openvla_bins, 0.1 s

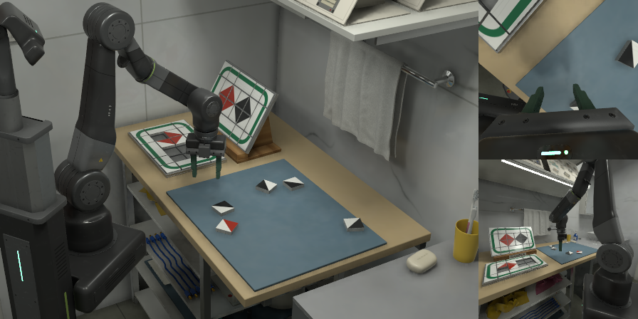R -97 40 2212, -1 86 50, 99 7 -8, 58. Base. Camera 1215, 2 -87 -50

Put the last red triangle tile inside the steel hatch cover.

134 138 113 128 134 132 135 128 128 128
